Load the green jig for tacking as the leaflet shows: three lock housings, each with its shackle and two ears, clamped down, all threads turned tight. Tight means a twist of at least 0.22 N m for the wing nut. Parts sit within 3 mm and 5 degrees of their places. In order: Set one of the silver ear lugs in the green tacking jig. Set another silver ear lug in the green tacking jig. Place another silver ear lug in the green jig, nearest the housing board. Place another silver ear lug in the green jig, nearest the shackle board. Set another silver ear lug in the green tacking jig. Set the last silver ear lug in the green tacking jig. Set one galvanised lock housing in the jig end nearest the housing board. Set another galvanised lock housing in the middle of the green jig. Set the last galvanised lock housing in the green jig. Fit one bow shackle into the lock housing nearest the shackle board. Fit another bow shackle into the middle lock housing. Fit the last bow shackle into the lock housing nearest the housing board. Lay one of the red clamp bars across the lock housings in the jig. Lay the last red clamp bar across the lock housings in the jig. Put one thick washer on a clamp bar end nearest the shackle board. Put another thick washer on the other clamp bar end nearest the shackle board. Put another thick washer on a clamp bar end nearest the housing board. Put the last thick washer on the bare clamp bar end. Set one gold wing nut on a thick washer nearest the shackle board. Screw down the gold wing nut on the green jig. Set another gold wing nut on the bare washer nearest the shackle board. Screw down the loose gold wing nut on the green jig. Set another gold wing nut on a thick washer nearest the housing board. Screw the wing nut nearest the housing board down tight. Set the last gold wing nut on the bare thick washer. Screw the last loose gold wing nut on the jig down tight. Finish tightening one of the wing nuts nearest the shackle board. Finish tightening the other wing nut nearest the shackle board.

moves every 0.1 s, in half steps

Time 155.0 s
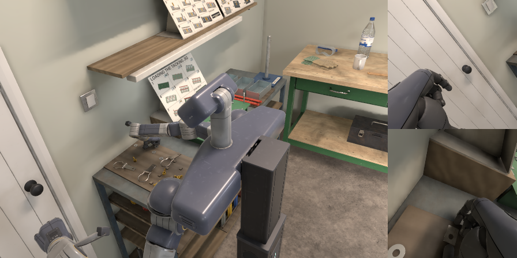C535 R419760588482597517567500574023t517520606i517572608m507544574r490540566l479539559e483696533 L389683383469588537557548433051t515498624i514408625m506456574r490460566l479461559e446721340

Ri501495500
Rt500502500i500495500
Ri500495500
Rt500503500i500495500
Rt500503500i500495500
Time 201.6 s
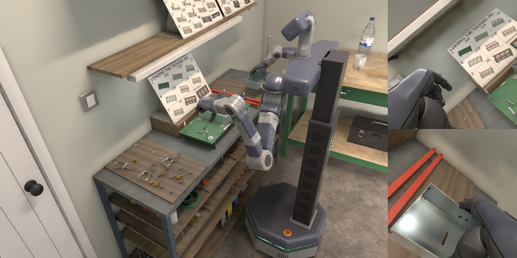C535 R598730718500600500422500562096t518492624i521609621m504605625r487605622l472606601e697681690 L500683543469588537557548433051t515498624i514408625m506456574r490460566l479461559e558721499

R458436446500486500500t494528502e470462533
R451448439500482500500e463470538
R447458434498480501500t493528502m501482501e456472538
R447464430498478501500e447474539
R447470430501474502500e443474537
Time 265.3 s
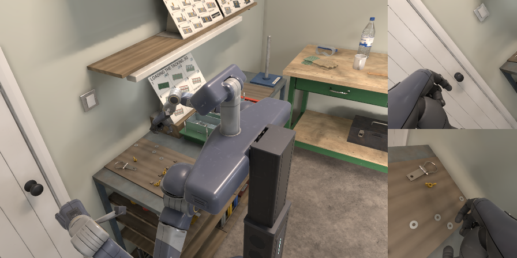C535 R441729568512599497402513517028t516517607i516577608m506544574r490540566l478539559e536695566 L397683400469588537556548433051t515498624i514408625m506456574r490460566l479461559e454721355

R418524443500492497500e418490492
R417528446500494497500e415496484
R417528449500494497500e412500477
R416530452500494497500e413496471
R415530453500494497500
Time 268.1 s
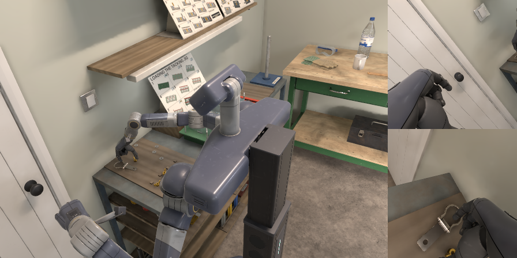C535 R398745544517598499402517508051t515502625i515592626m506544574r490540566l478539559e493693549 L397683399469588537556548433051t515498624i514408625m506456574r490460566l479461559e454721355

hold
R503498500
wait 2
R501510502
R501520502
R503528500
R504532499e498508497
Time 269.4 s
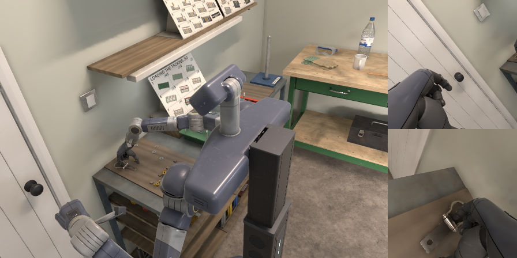C535 R397753544517598499402517508051t515502625i515592626m506544574r490540566l478539559e493696548 L397683399469588537556548433051t515498624i514408625m506456574r490460566l479461559e454721355

R512500496
R521500492
R526498489
R528498487
R531498488
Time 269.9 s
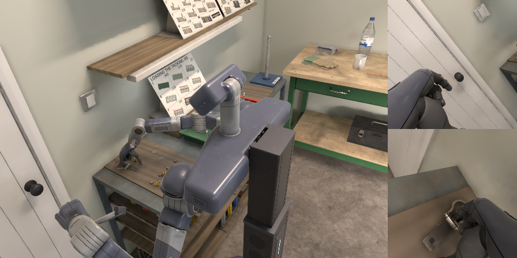C535 R402753542517599499402517508051t515502625i515592626m506544574r490540566l478539559e497698551 L397683399469588537556548433051t515498624i514408625m506456574r490460566l479461559e454721355

R531498488
R526500489
R523500491
R515498494
hold
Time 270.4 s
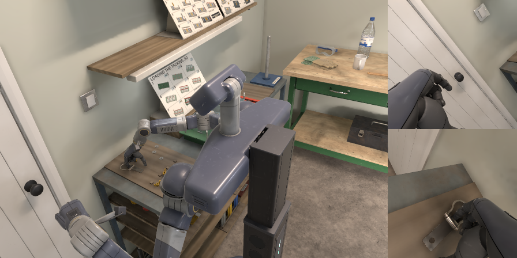C535 R408753539517599499402517508051t515502625i515592626m506544574r490540566l478539559e502700553 L397683399469588537556548433051t515498624i514408625m506456574r490460566l479461559e454721355

hold
hold
R502488499t500503498i500494495
R502476499t500508492i500490487
R498466501498502501500t501512483i501488482
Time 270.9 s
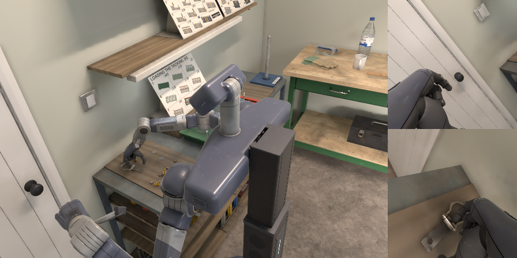C535 R408750539517598499402517508040t515508620i515582617m506544574r490540566l478539559e502699554 L397683399469588537556548433051t515498624i514408625m506456574r490460566l479461559e454721355

R490462500500504503500t501510484i502490487e491480501
R469470498501510509500t501510489i502490494e478480493
R449482497502514513500t500510496i501490499e471488484
R436494496503518518500t501512499i501489500e465496476
R433500496504518519500t501510500i500495500e462500471
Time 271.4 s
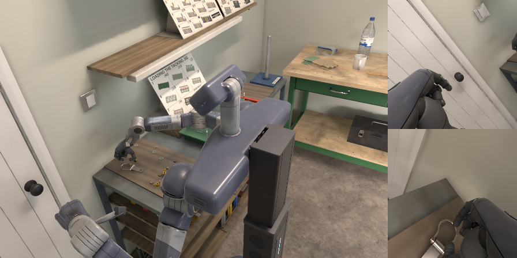C535 R397745538508600498402508519017t517524606i517568608m506544574r490540566l478539559e496695551 L397683399469588537556548433051t515498624i514408625m506456574r490460566l479461559e454721355

R446504497503514515500i501496500e466498473
R464504498503508510500t500499500
R483500500502504506500t499498499i501492498m500500498r500500499l501500499
Rt500501500i500499500m501500500r500500501l501500500
Rt500501499i500498499m501500500r500501500
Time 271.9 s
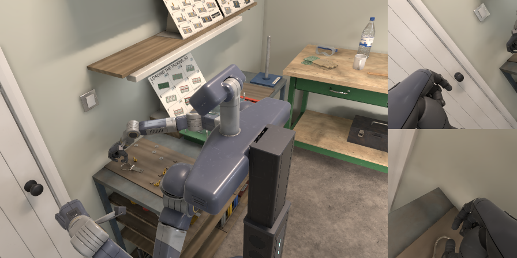C535 R387746538500600500403500526009t517529606i518562607m507544574r490540566l479539559e491695546 L397683399469588537556548433051t515498624i514408625m506456574r490460566l479461559e454721355

Rt501507498i501495498m500500498r500501498l500500499
Rt500501501i499501501m499500501r499500500l500500501 B500499500
Rt500500501i499503501r500499501 B499490501
Rm500500502 B499477502
B499467503
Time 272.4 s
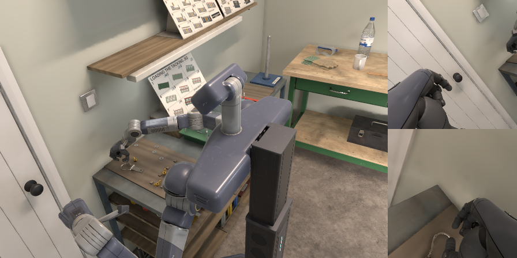C535 R390746541501600500403500525008t517531606i518563607m506544575r490540566l479539560e493695550 L400684403470588538557548433051t515498624i514408625m506456574r490460566l479461559e457721358

B498467503
B498478502
hold
hold
hold
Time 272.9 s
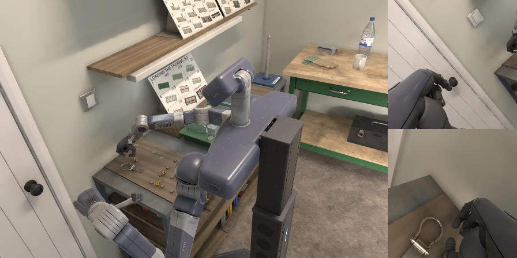C535 R395746547500600500403500525008t517530606i518563607m506544575r490540566l479539560e498695557 L405683409469588537557548433051t515498624i514408625m506456574r490460566l479461559e463721365

hold
hold
hold
hold
hold
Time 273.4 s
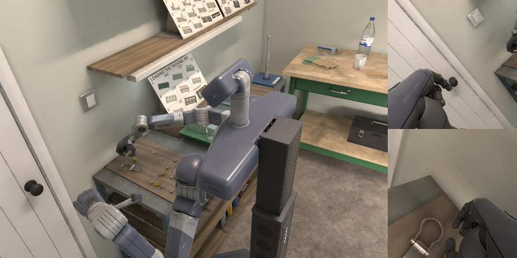C535 R395746548500600500403500525008t517530606i518563607m506544575r490540566l479539560e498695557 L406683409469588537557548433051t515498624i514408625m506456574r490460566l479461559e463721365

hold
hold
R493502500500504500500
R480508499500510500500
R469512497500518500500
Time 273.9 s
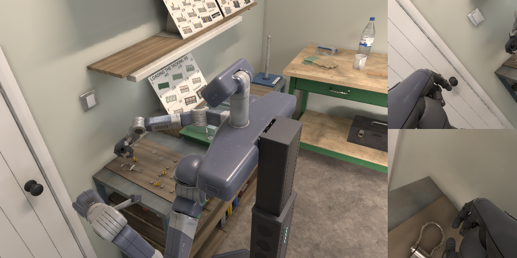C535 R392747547501600500405501530008t517530606i518563607m506544575r490540566l479539560e496695554 L406683409469588537557548433051t515498624i514408625m506456574r490460566l479461559e463721365

R462514497501522502500
R465512495501520502500
R473508497501514502500
R488502501
R500500503
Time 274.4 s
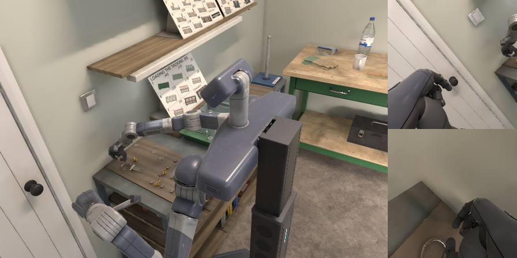C535 R384750546500600500409500542008t517530606i518563607m506544575r490540566l479539560e487693544 L406683409469588537557548433051t515498624i514408625m506456574r490460566l479461559e463721365

hold
hold
R505510497
R508524497
R509534499498500501500
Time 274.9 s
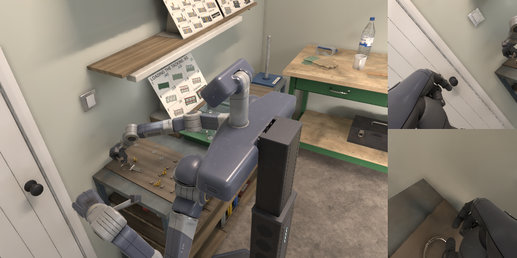C535 R385753546500600500409500541008t517530606i518563607m506544575r490540566l479539560e488694544 L406683409469588537557548433051t515498624i514408625m506456574r490460566l479461559e463721365

R507538500
R506530501
R504520499
R503510500500502500500
hold
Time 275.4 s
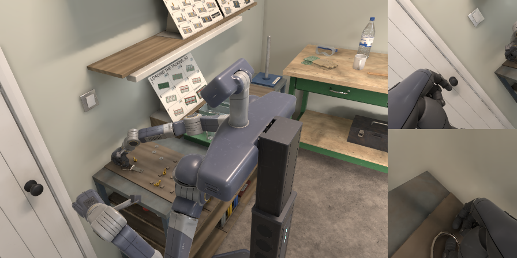C535 R385760546500600500409500542008t517530606i518563607m506544575r490540566l479539560e488698543 L406683409469588537557548433051t515498624i514408625m506456574r490460566l479461559e463721365

R503498500500500500500
hold
hold
Rt500504500i500496500
Rt500505500
Ri500495500
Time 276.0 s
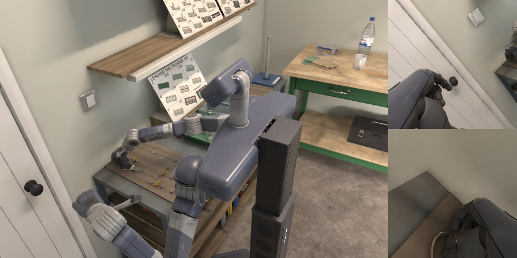C535 R385760546500600500409500542003t517534606i518560608m506544574r490540566l479539560e488698543 L406683409469588537557548433051t515498624i514408625m506456574r490460566l479461559e463721365

Ri500495500
Ri500495500
Rt500502500i500495500
Rt500502500i500495500
Rt500503500i500495500
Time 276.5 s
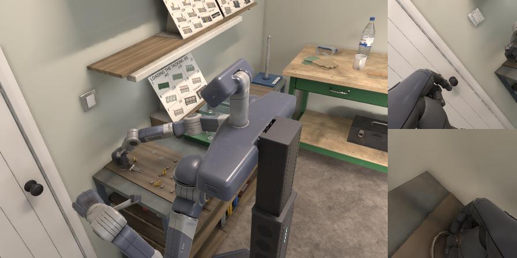C535 R385760546500600500409500542000t517536607i519554608m506543574r490540566l479539560e488698543 L406683409469588537557548433051t515498624i514408625m506456574r490460566l479461559e463721365

Rt501501498i501498498m500500499r500500499l500500499
Rt502508495i502493495m500500497r500500497l500500497
Rt502513491i503488491
Rt501513492i502489492m500500497r500500497l501500497
Rt501507496i501494496m500500497r500500497l501501497
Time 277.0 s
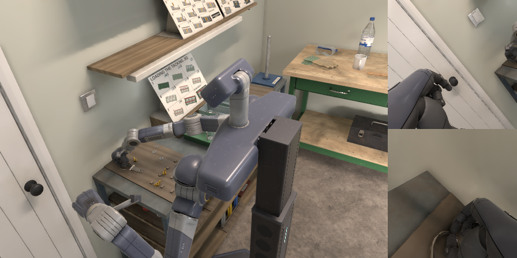C535 R385760546500600500409500542000t518537606i519553607m507544571r490540563l479539556e488698543 L406683409469588537557548433051t515498624i514408625m506456574r490460566l479461559e463721365

R504494499t501505497i501496497m500500497r500500497
R503488500m500500497r500500497l500501498
R503482500t500505497m500500497r500500497l500500498
R503476500m500500497l500500498
R503470500
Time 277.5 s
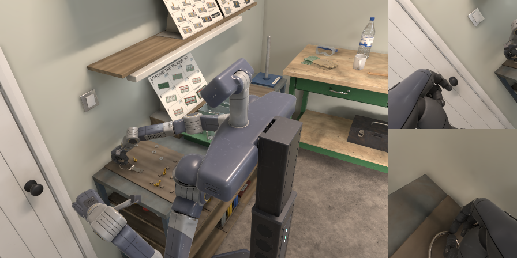C535 R385757546500600500409500542000t518536606i519553607m507544566r490540559l479540553e488697544 L406683409469588537557548433051t515498624i514408625m506456574r490460566l479461559e463721365

R503464500m500500497r500501498l500501498
R504462499e500478510
R504462499t501507496m500501498
R503462500t501508495i501494497r499502499l500501499
R503462500t501510494i501493496m500501499
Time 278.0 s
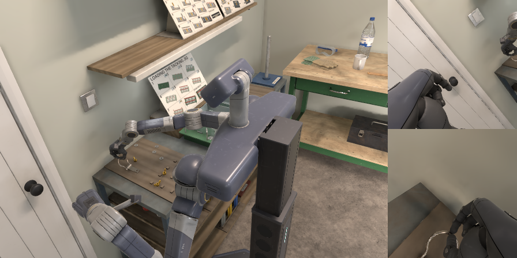C535 R385746546500600500409500542000t518536606i520552606m507545563r490541556l478542551e488692546 L406683409469588537557548433051t515498624i514408625m506456574r490460566l479461559e463721365

R503462500t501511493i501492495
R503462500t501513492i502491495r500501499
R503460500t501514492i501489494
R504460499
R504460499t503515491i502487493r500501500
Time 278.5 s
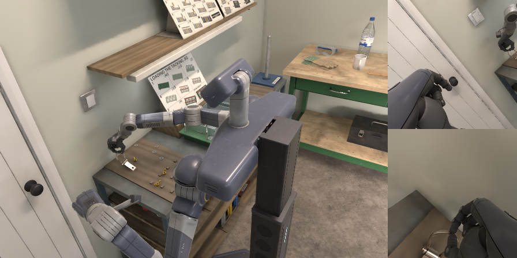C535 R385736546500600500409500542000t517537606i520552607m507545563r490543556l478542551e488688548 L406683409469588537557548433051t515498624i514408625m506456574r490460566l479461559e463721365

R503460500
R503456500
R506448498
R511440495e499470506
R516434491e501464509
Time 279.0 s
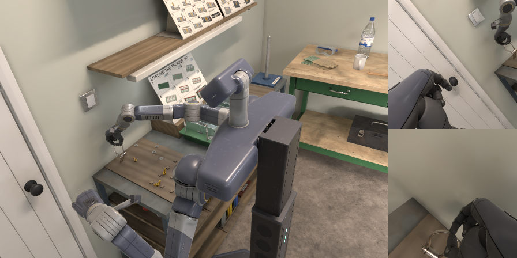C535 R386725546500600500409500542000t517537606i519552607m507545563r490543556l478542551e488682549 L406683409469588537557548433051t515498624i514408625m506456574r490460566l479461559e463721365

R526430484e508466514
R536428478500502500500e513470518
R548432471e519476523
R561440465499502498500e522480528
R574450466e530482533
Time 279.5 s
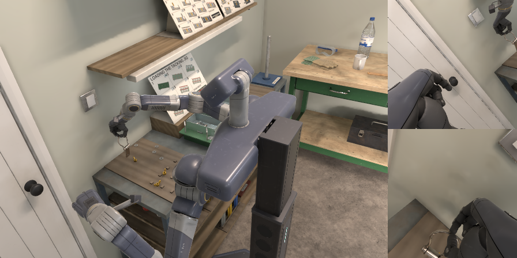C535 R398706538500600500410500543000t517537606i519552607m507545563r490543556l478542551e493675555 L406683409469588537557548433051t515498624i514408625m506456574r490460566l479461559e463721365

R584458466e534484535
R589464474499502498500
R593470484
R594472498499502498500
R593472511
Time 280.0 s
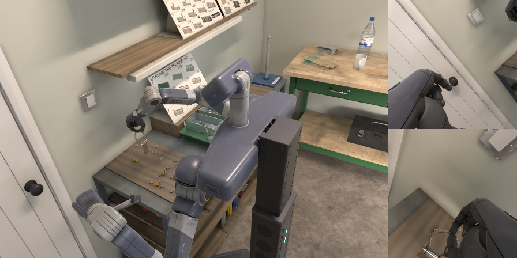C535 R422697534499600500411500545000t517537606i519552607m507545563r490543556l478542551e504673566 L406683409469588537557548433051t515498624i514408625m506456574r490460566l479461559e463721365

R592470524499502498500e561494538
R590470535e568494538
R588470546499502498500e573494534
R583472552499502498500
R581472556499502498500
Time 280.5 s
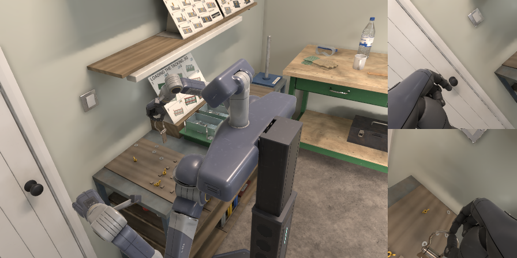C535 R443690543500600500412500547000t517537606i519552607m507545563r490543556l478542551e523672575 L406683409469588537557548433051t515498624i514408625m506456574r490460566l479461559e463721365

R578474560499502498500
R578476563e577508517
R576478564500502500500e580506513
R575478565500504500500e579510508
R575480565e573516503
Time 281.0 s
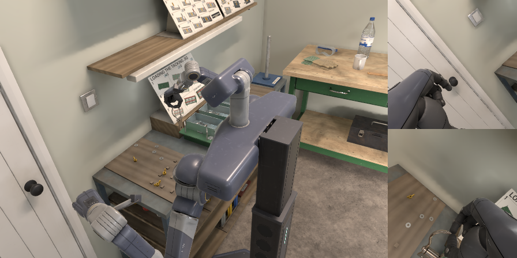C535 R465683562499600499413500549000t517537606i519552607m507545563r490543556l478542551e545675580 L406683409469588537557548433051t515498624i514408625m506456574r490460566l479461559e463721365

R573482566e582500499
R573484569500502497500e591488495
R572484569502504499500e578500489
R573486569500504500500e564512487
R571490570e556516485
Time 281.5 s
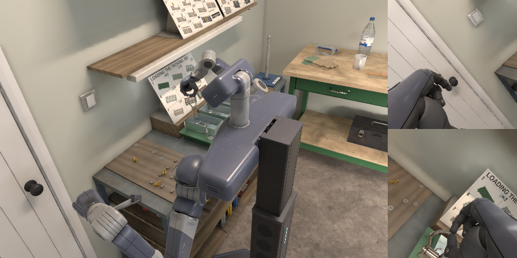C535 R482680579500600500414500551000t517537606i519552607m507545563r490543556l478542551e566676577 L406683409469588537557548433051t515498624i514408625m506456574r490460566l479461559e463721365

R571490570500502500500e550516484
R569492571500504500500e543512485
R568494572e539510485
R566496573502502499500e534510486
R564498575502502499500e530506487
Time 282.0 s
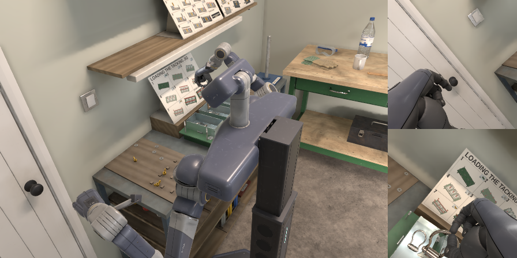C535 R502679601500600499415500553000t517537606i519552607m507545563r490543556l478542551e578680573 L406683409469588537557548433051t515498624i514408625m506456574r490460566l479461559e463721365

R563502576
R561506577500502500500
R559510578500504500500
R557514578
R552518578502502499500e506492498
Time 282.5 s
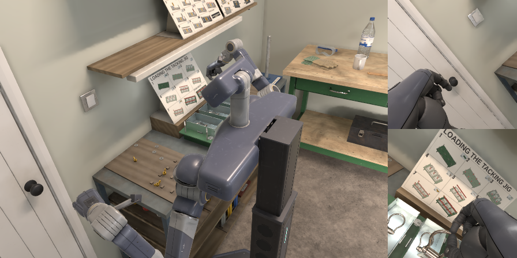C535 R518682623500600499416501554000t517537606i519552607m507545563r490543556l478542551e582682571 L406683409469588537557548433051t515498624i514408625m506456574r490460566l479461559e463721365

R549520580
R546524580502502499500
R541528579
R538530576502502499500
R534530569
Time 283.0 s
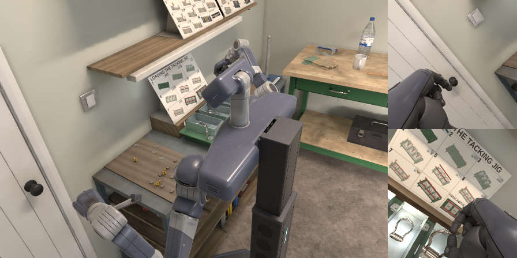C535 R529690645500600499417501556000t517537606i519552607m507545563r490543556l478542551e578679573 L406683409469588537557548433051t515498624i514408625m506456574r490460566l479461559e463721365

R528530561503502500500
R521528551
R515522539
R511516526
R506510515
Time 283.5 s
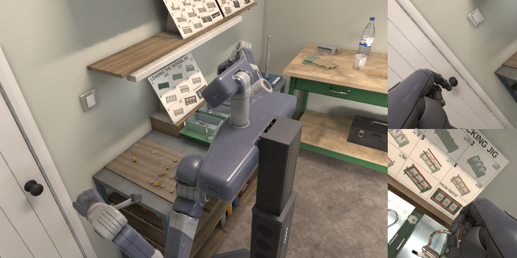C535 R534697657500600499417500556000t517537606i519552607m507545563r490543556l478542551e571676576 L406683409469588537557548433051t515498624i514408625m506456574r490460566l479461559e463721365

R503504508
hold
R503498498
hold
hold
hold
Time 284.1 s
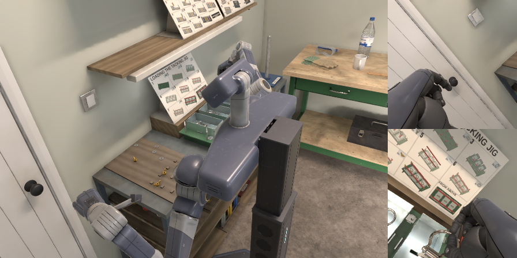C535 R534698658500600500417500556000t517537606i519552607m507545563r490543556l478542551e570675576 L406683409469588537557548433051t515498624i514408625m506456574r490460566l479461559e463721365

hold
R499496496
hold
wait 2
R499502496498500501500
R498506497498498501500
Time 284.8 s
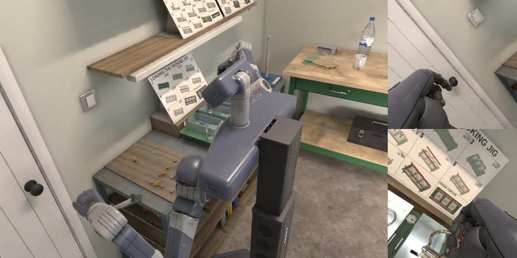C535 R534698658500600499417500556000t517537606i519552607m507545563r490543556l478542551e570676576 L406683409469588537557548433051t515498624i514408625m506456574r490460566l479461559e463721365

R496510501497496502500
R494514502497494502500
R493522500497492502500
R496528501497492502500
R496532501497494502500
